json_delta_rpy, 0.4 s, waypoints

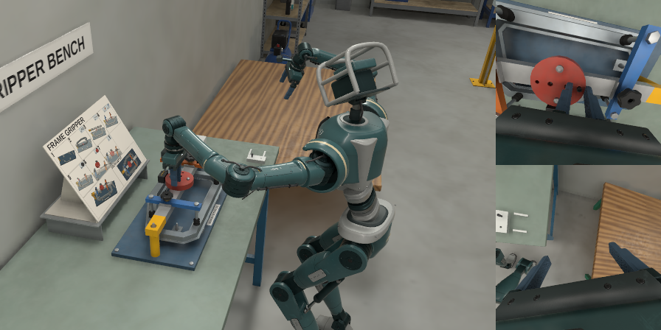R 477 -340 255, 40 -4 -92, 61 -73 30, 110. L 480 444 163, -1 1 -100, -29 96 1, 22. Base. Camera -434 1545 1086, 43 -74 -51, -85 -52 5

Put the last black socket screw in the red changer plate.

{"left": {"position": {"x": 0.1, "y": -1.4, "z": 10.1}, "rotation": {"roll": 0.0, "pitch": 0.0, "yaw": 0.1}}, "base": {"forward": 0.0, "left": 0.1, "turn_left": 0.0}}
